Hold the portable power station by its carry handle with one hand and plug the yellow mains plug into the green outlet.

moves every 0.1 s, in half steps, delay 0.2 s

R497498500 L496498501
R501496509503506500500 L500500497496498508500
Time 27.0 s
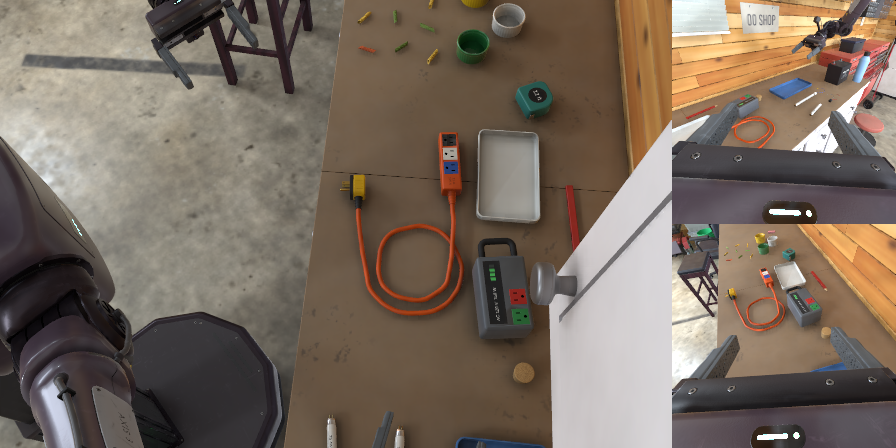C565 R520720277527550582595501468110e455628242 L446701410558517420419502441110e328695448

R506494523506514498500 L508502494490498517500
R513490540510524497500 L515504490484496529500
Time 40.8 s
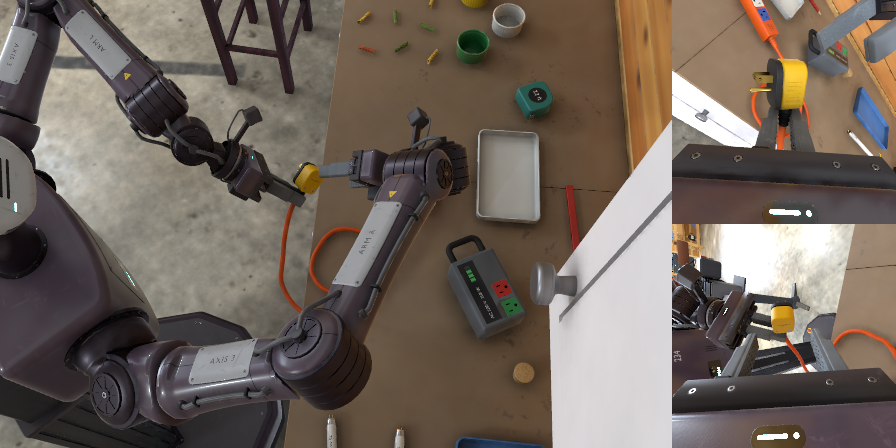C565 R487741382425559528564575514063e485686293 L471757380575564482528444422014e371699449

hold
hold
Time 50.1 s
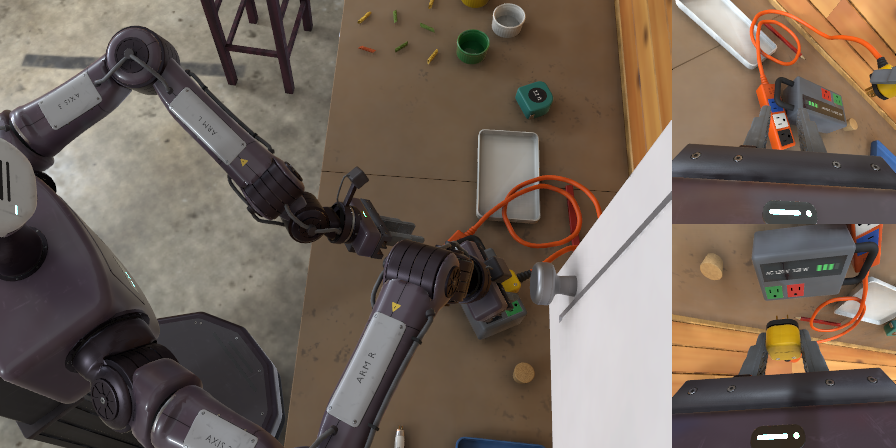C565 R555751336555581520465501594036e481698257 L522765365585552505532456416031e413707417

Le499578516
Le496578508
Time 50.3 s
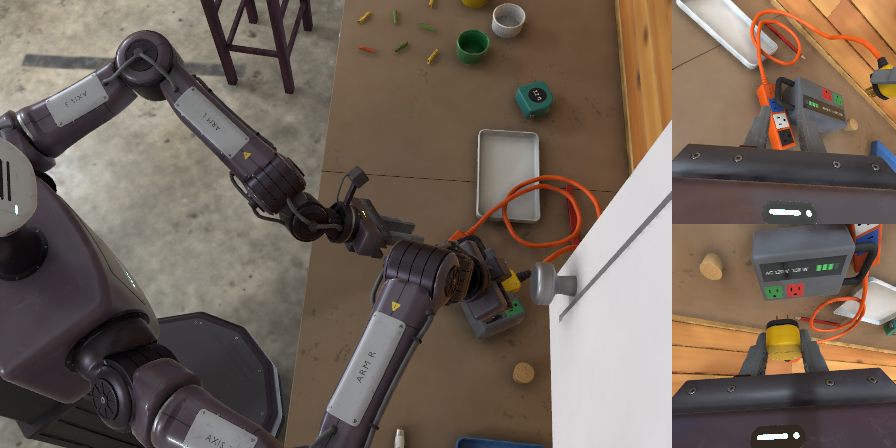C565 R555751336555581520465501594036e481698257 L522765365585552505532456416031e413715420

R496496501 Le495578506
Le492580496
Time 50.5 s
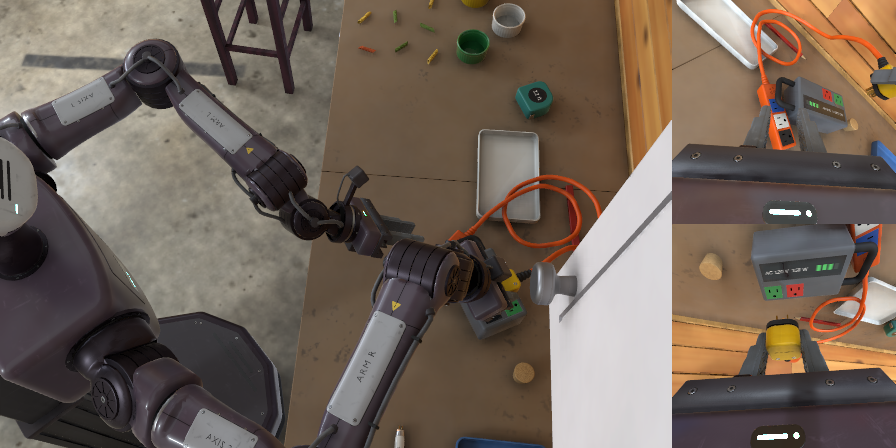C565 R555751336555581520465501594036e481698257 L522765365585552505532456416031e412724421

Le491576491
L497498500e491572487
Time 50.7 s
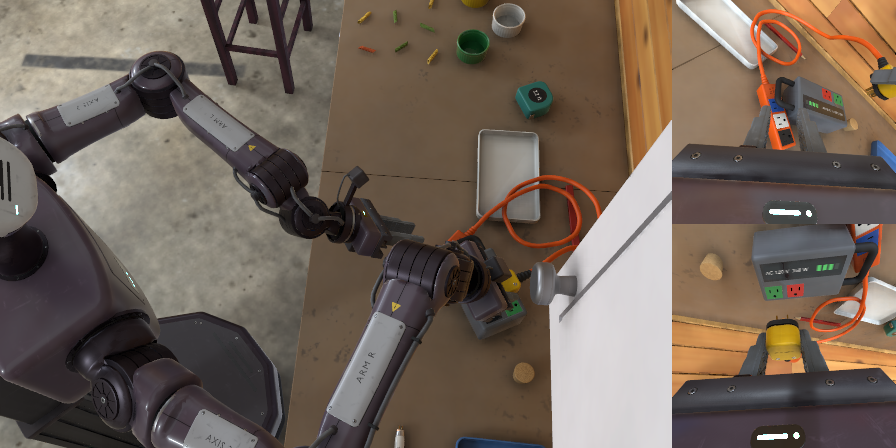C565 R555751336555581520465501594036e481698257 L522765365585552505532456416031e411733421

L497496500500500500491e490568483
R502504499 L506502501503500500500e498542480
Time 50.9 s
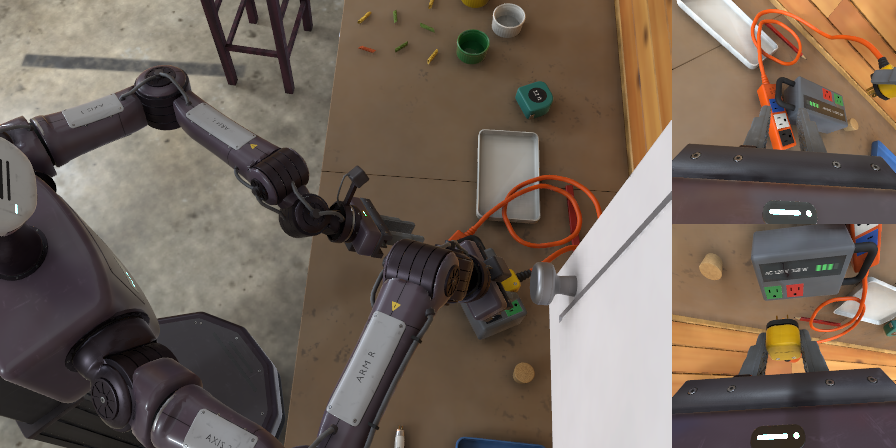C565 R555751336555581520465501594036e481698257 L522765365585552506532456416031e410741420

R509516499 L520512503504500502500
R518530497500500500500 L533522506507500503500
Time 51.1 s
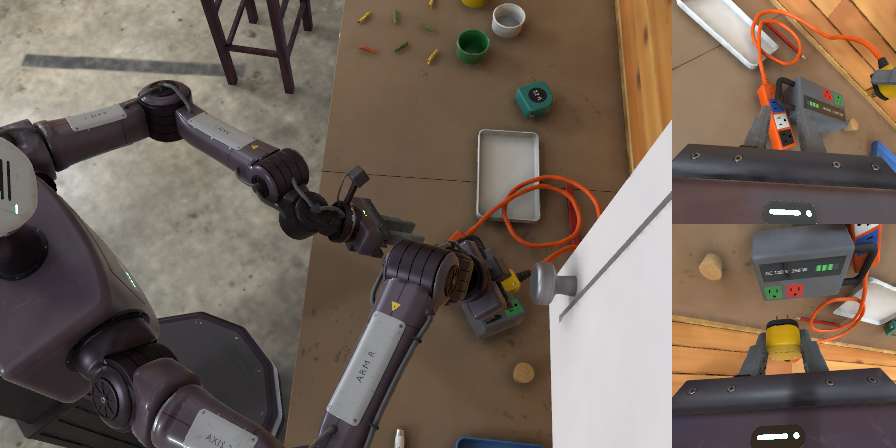C565 R555751336555581520465501594036e481698257 L522765365585552505532457416031e410746418

R523540498 L542528504508500504500
R522540499501500502500 L549534507509500506500
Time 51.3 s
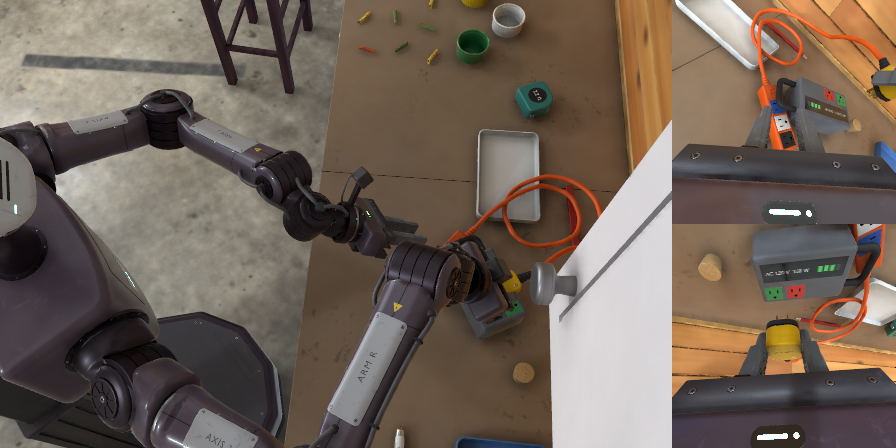C565 R557754336555581520465501594036e482699258 L525767366584553507533459415022e411745416

R519534499 L550536508510500507500
R513526498 L545532507508500504500
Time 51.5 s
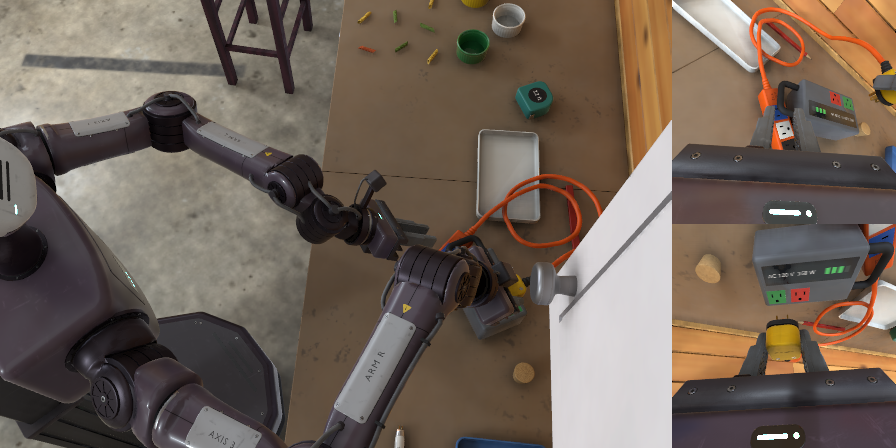C565 R560760336554582519465501594036e483700259 L531771366583555508534462414022e414743411

R509518499 L532530504
R502508499e505492514 L522524504
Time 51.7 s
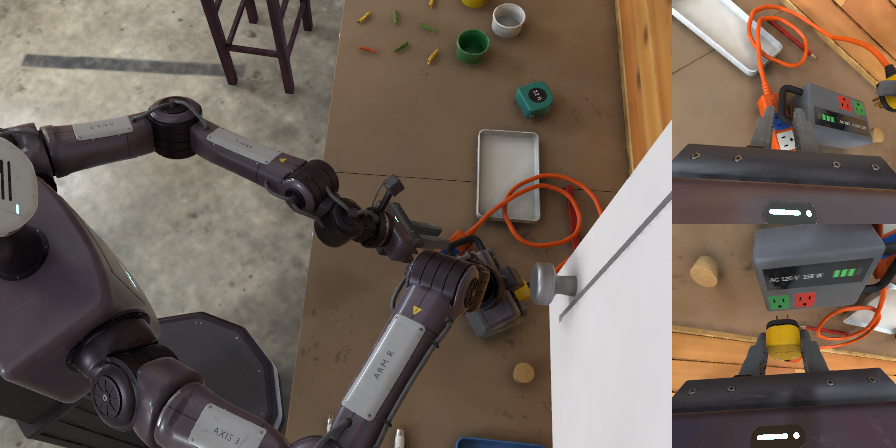C565 R562763336553582520464501593036e484701260 L537775367581557511535467412022e417741406

R498500501e503490510 L515518504500500500500
Re503500505 L507508503
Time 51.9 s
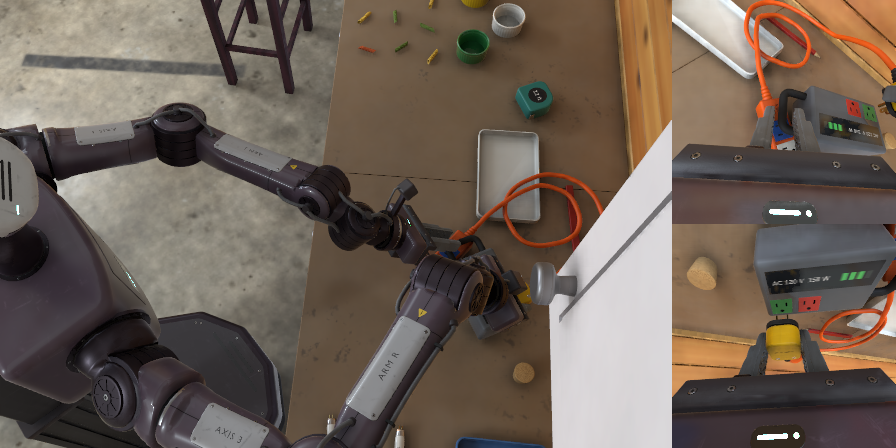C565 R563766335553582520465501594036e484700261 L541778367581557511535468412022e418741404

R497496500502500499500
hold
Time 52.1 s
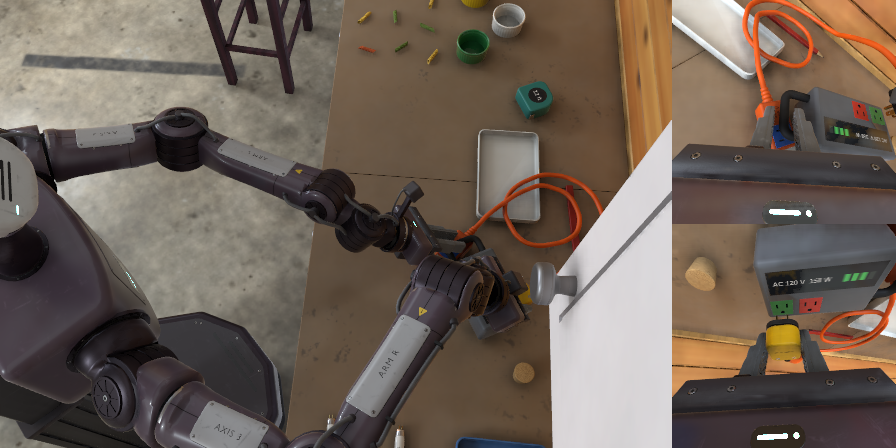C565 R563766336554582520464501593036e484700261 L543780368581557511535468412022e419741402

L496498501500500500478
hold
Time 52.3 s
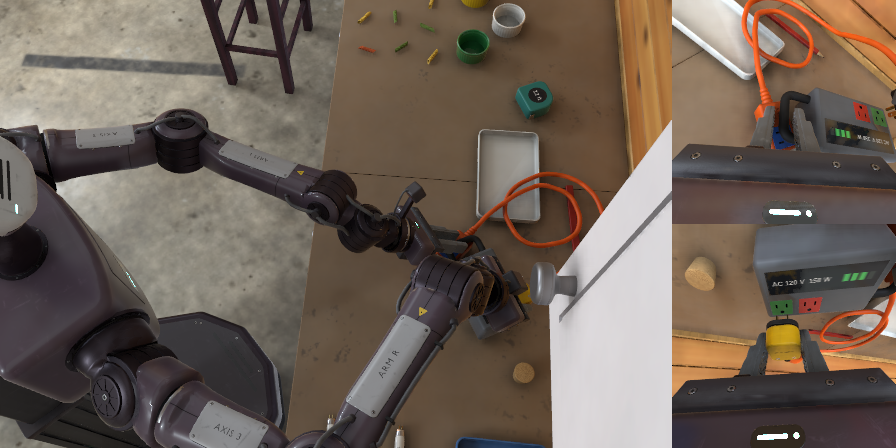C565 R563766335554582520464501593036e484700261 L543780368581557511535468412022e419741402

hold
hold
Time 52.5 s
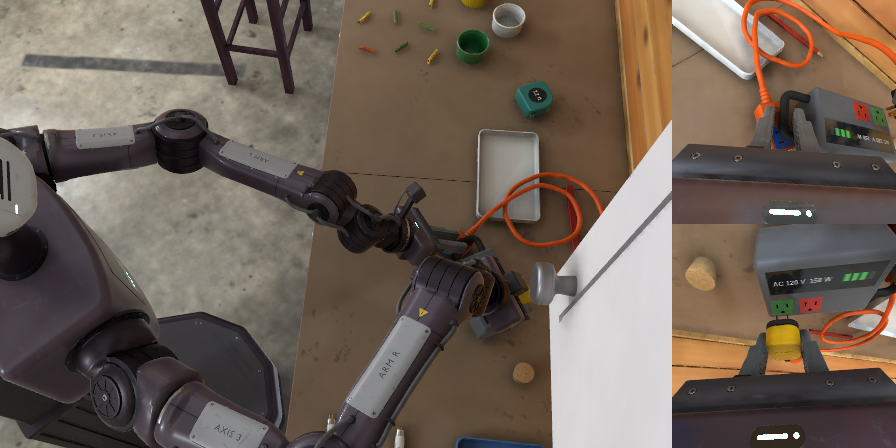C565 R563766335554582520464501593036e484700261 L543781368581557511535468412022e419741402

hold
hold
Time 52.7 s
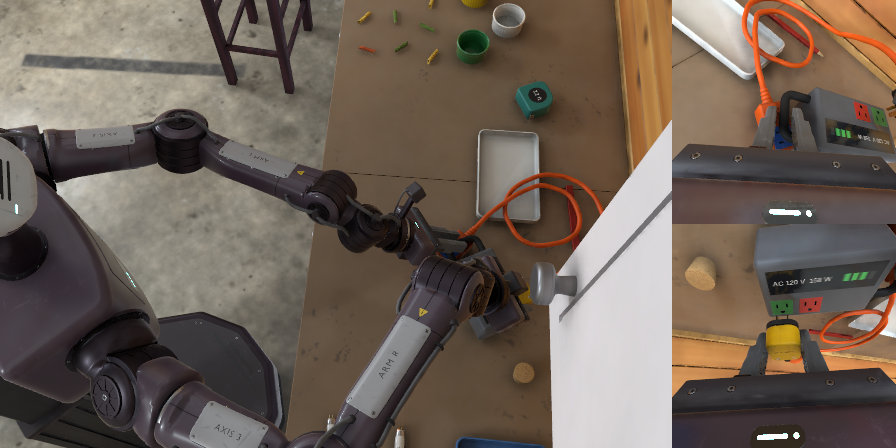C565 R563766335554582520464501593036e484700261 L543780367581557511535467412012e419740402

hold
hold
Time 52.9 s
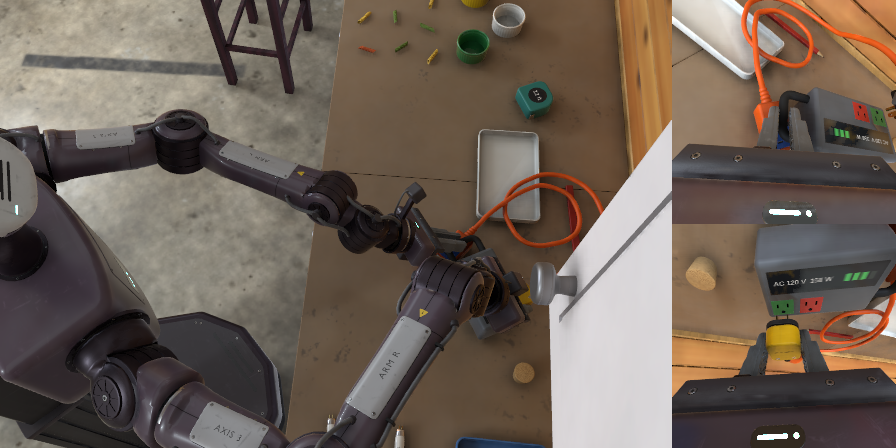C565 R563766335554582520464501593036e484700261 L543780368581557511535467412011e419740401

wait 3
R497494502
hold
hold
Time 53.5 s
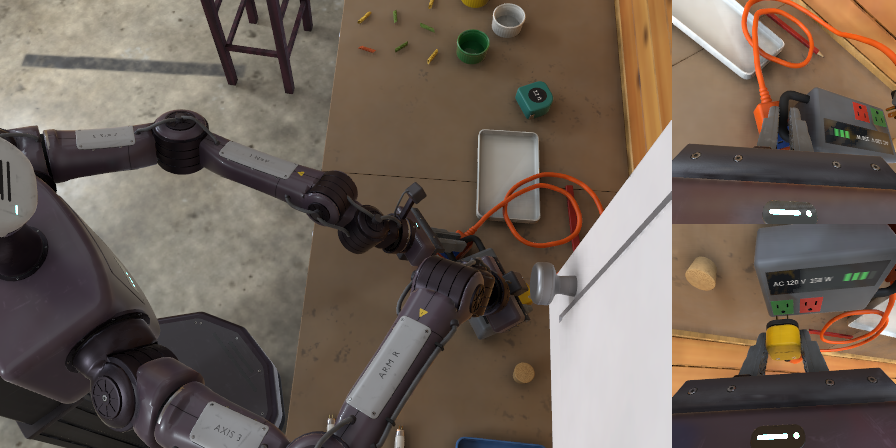C565 R563766335553582520464501593036e484700261 L543780368581557511535467412011e419740401

R496496501
R496498501
R497506502501498502500
R498512501
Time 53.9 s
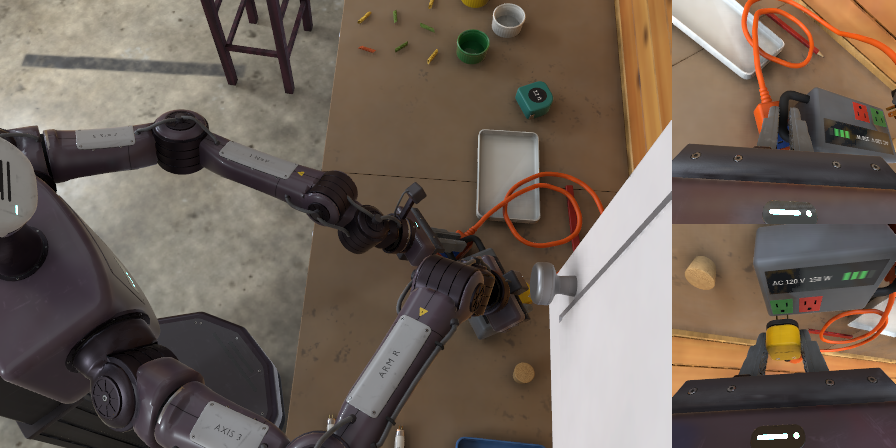C565 R563766336554582520464501593036e484700261 L543780368581557511535467412011e419740401

R498510501501498502500
R496508501
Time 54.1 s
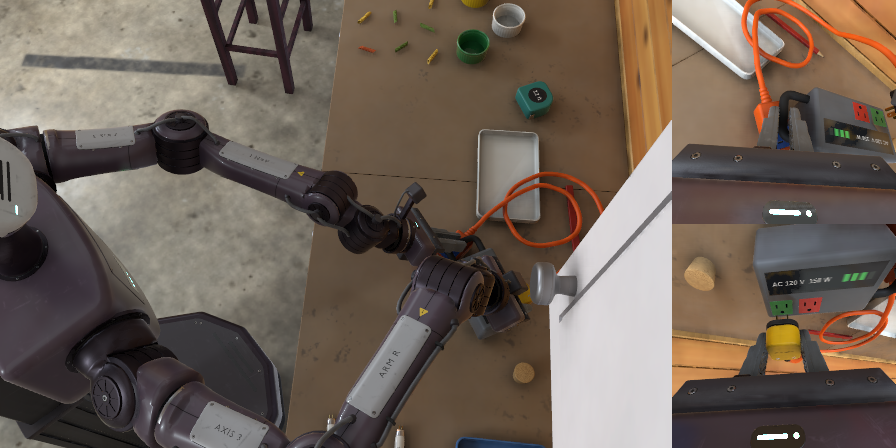C565 R564767336552583520463500593036e484700261 L543780368581557511535467412011e419740401

R496506501
R496506501
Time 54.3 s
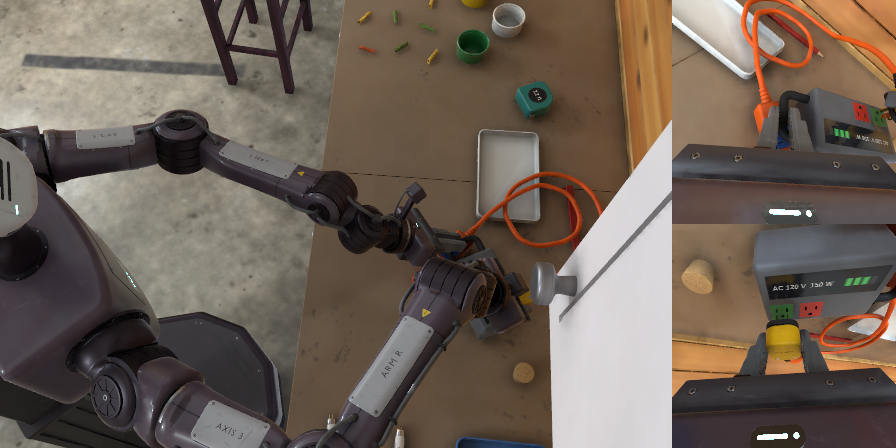C565 R564768336551583521463500593036e484700261 L543780368581557511535467412011e419740401

R496506501
R496508501
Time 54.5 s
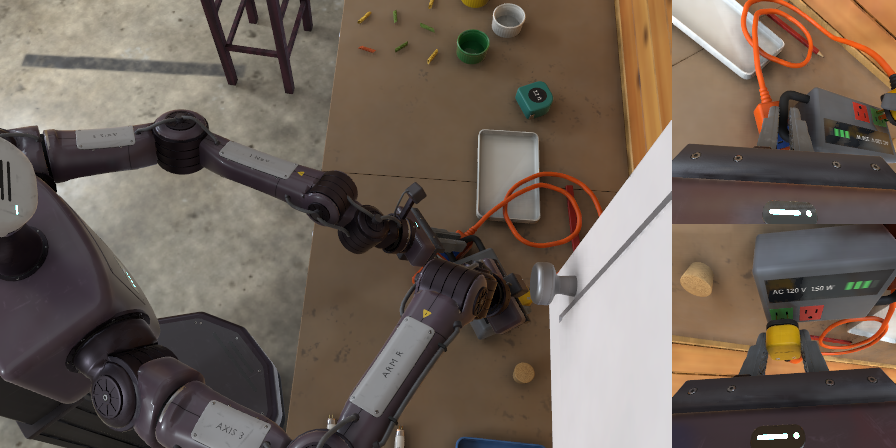C565 R564769336552583521463500593036e484700261 L543780368581557512535467412011e419740401

hold
hold
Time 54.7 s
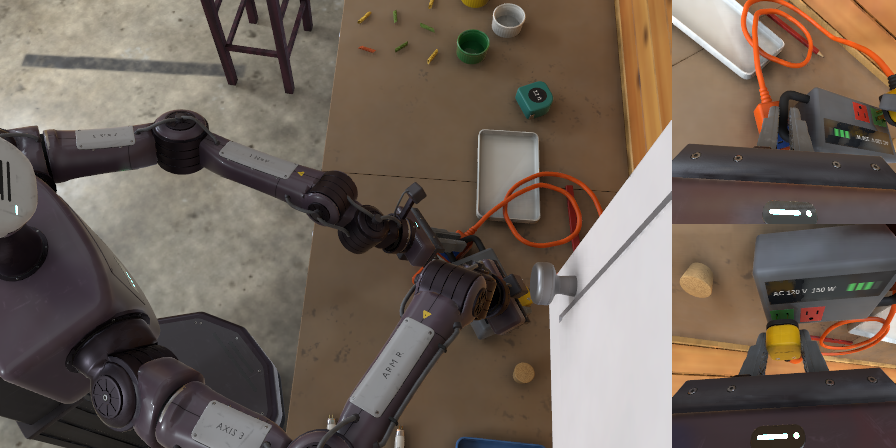C565 R564770336552583521463500593036e484701261 L543780368581557512535467412011e419740401

R496506501
R494512502
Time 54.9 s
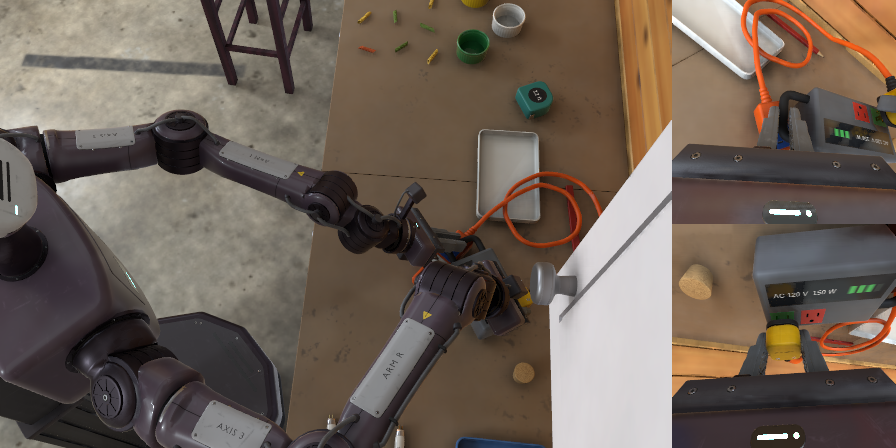C565 R564770336552583521463500593036e484701261 L543780368581557512535467412011e419740401

R493520500
R493524500
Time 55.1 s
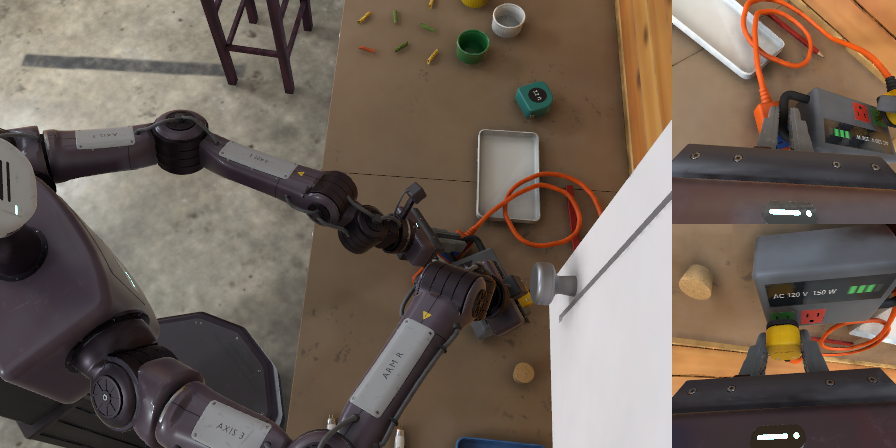C565 R564771336552583521463500593036e484701261 L543780368581557512535467412011e419740401

R493528500e504500509
R493532500e503496510
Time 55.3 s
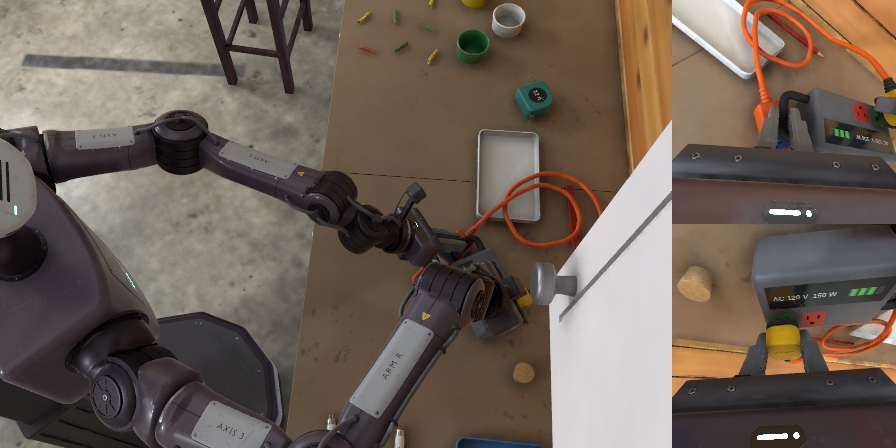C565 R564772336553582521463500593036e485701261 L543780368581557512536467412011e419740401

R492538499e505500511
R492542499e506504508
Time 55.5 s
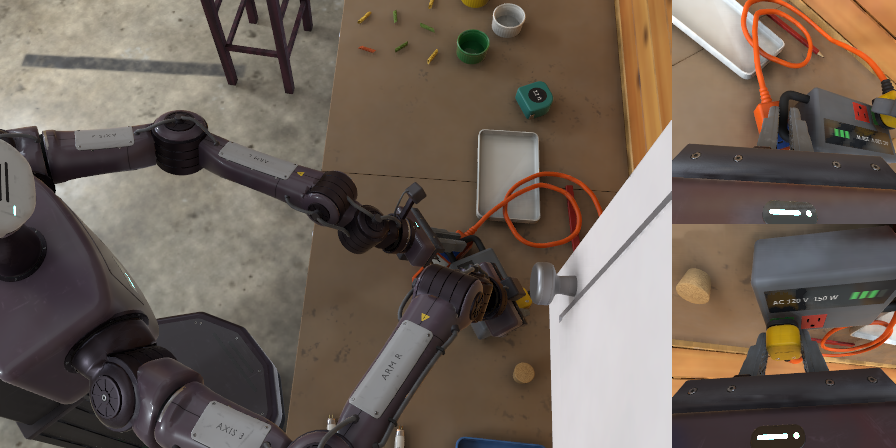C565 R564773336554582521464500593035e484700262 L543780368581557512536467412011e419741401

R492546499
R490550497
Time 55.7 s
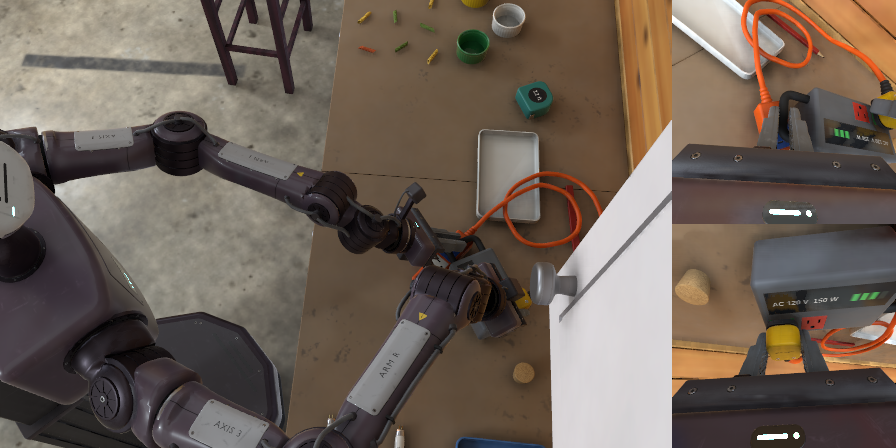C565 R564773336554582521464500593035e484699262 L543780368581557512536467412011e419740401

R490544497
R490542497
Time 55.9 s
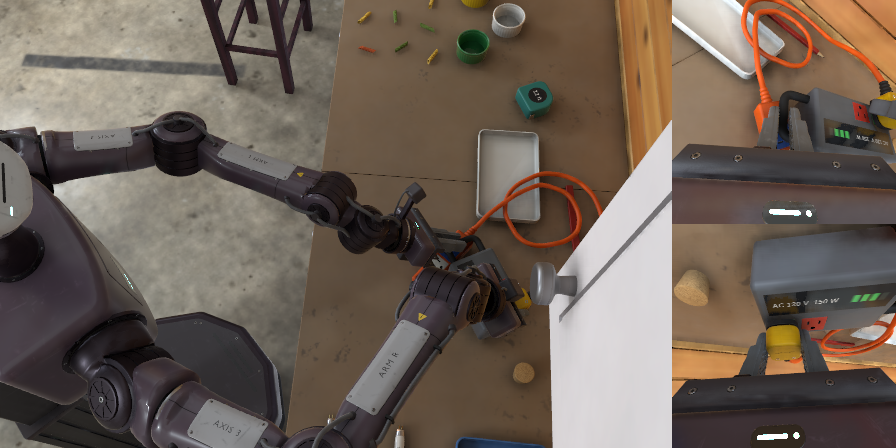C565 R564774336555581521464500593036e484700262 L543780368581557512536467412011e419740401

R490530497
R492518499
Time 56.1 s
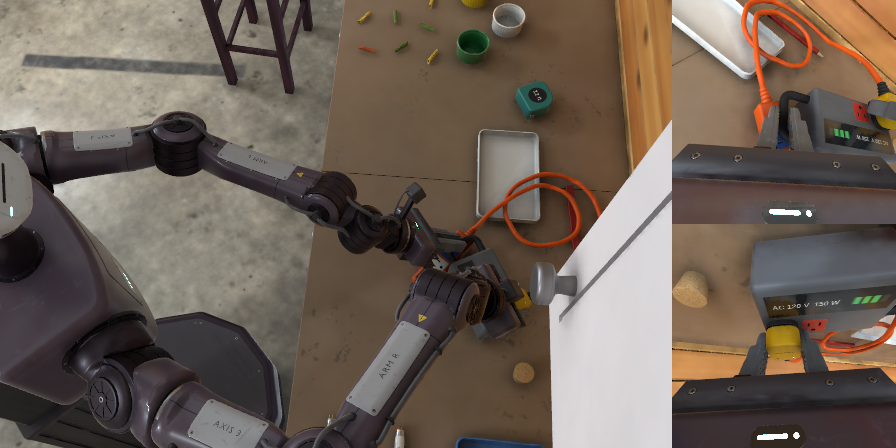C565 R564774336554581522464500593035e484700262 L543780368581557512536467412011e419740401

R493504500
R493492500
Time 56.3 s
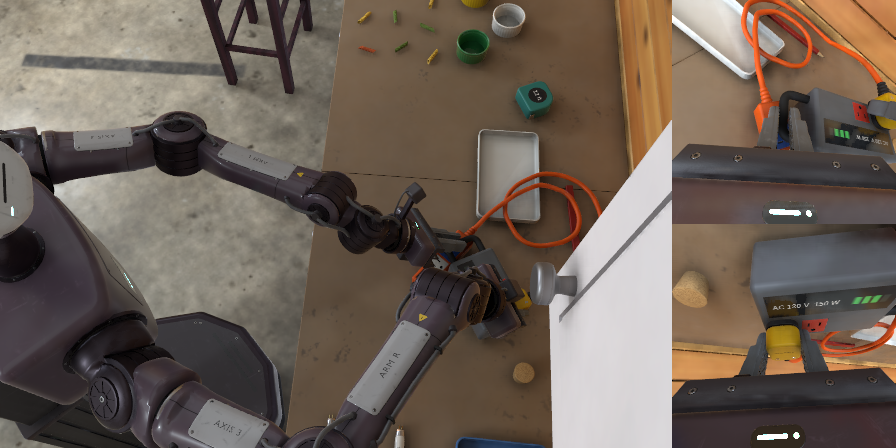C565 R564774336554582521463500593035e484699262 L543780368581557512536467412011e419741401

R493488500
L495498503
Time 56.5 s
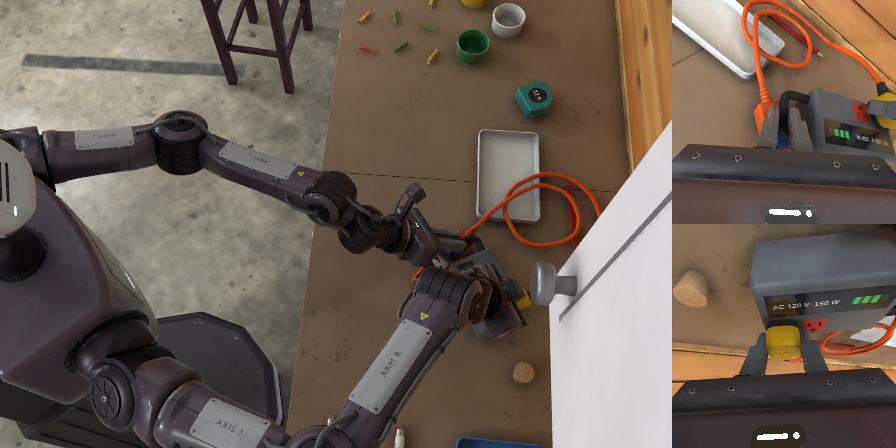C565 R564774336552583521463500593035e484699262 L543780368581557511535467412011e419741402

R494490502
R496490501
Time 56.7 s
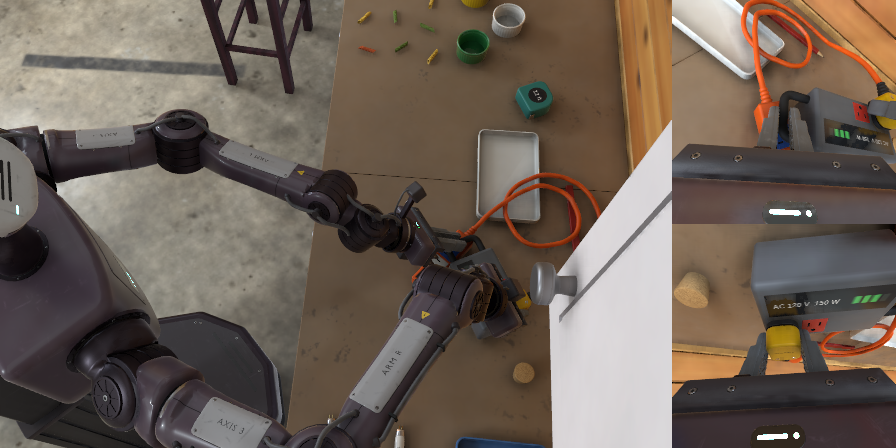C565 R564774336552583520464500593035e484699262 L543780368581557511535467412011e419741402

R496492501500498500523
R496494501 L495498503
R495498503 L495498503502500499513
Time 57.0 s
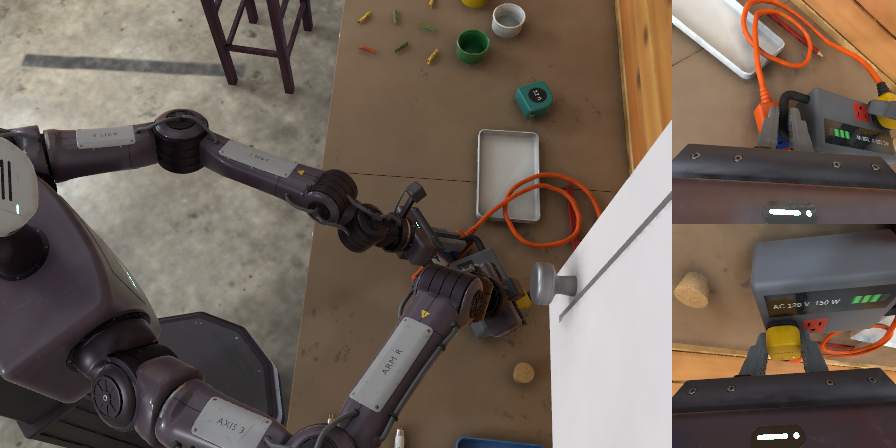C565 R564774336552583520464500593035e484699262 L543780368581558511535467412011e419741402

hold
hold
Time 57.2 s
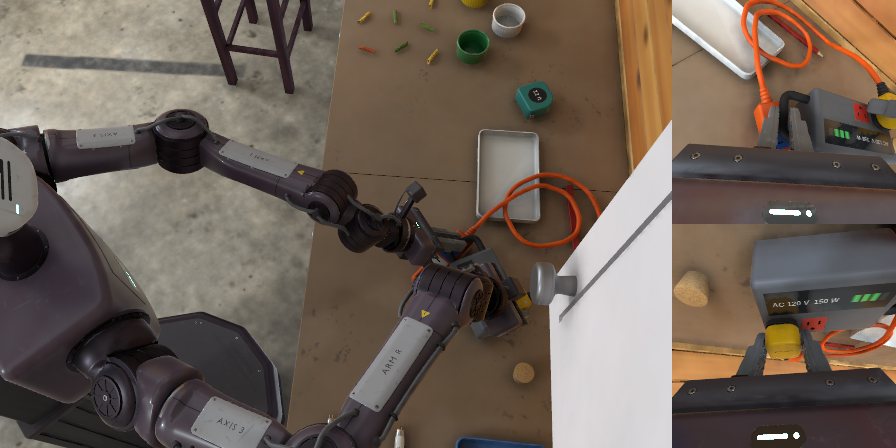C565 R564773336552583521463500593054e484699262 L543780368581557511535467412011e419740402

R496502498
L496498498
